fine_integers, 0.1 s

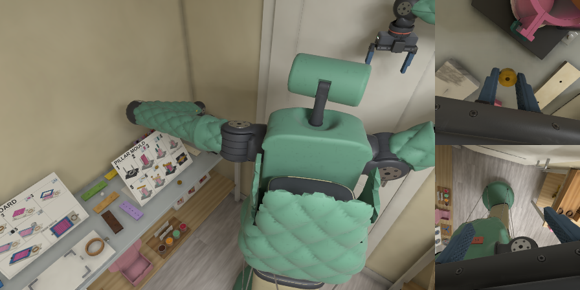R 348 -234 782, 0 0 -100, 0 -100 0, 110. L 689 587 67, 0 0 -100, -100 6 0, 27. Base. Camera -651 135 1289, 70 18 -69, 21 -98 -4
34818,-23445,78203,31408,5,-35,11000,68890,58716,6693,-21447,22864,8,2705,0,0,0

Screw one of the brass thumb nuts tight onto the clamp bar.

34688,-23506,78221,31419,7,-35,11000,67169,56836,10796,-22539,21811,6,13,-4,0,-2
